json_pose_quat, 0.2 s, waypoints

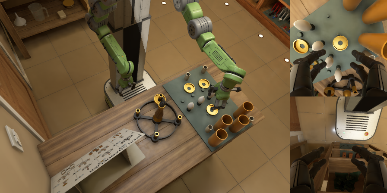R 172 -185 702, 0 0 -100, -8 100 0, 70, tips 18 -43 147, 18 43 147, -18 43 147, -18 -43 147. L 604 110 978, -1 0 -100, 86 -50 -1, 65, tips 19 41 146, 18 -41 146, -18 -41 146, -18 41 146. Base. Camera 833 -576 2029, -36 31 -88, 53 84 8
{"right": {"position": [0.172, -0.185, 0.702], "rotation": [0.001, -0.041, 0.999, -0.002], "gripper": 0.070, "thumb": [0.018, -0.043, 0.147], "index": [0.018, 0.043, 0.147], "middle": [-0.018, 0.043, 0.147], "ring": [-0.018, -0.043, 0.147]}, "left": {"position": [0.604, 0.110, 0.978], "rotation": [0.001, -0.867, -0.498, 0.004], "gripper": 0.065, "thumb": [0.019, 0.041, 0.146], "index": [0.018, -0.041, 0.146], "middle": [-0.018, -0.041, 0.146], "ring": [-0.018, 0.041, 0.146]}, "base": [0.000, 0.000, 0.000]}

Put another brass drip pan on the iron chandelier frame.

{"left": {"position": [0.618, 0.124, 0.938], "rotation": [-0.001, -0.855, -0.518, -0.001], "gripper": 0.066, "index": [0.018, -0.040, 0.146], "ring": [-0.018, 0.040, 0.146]}}
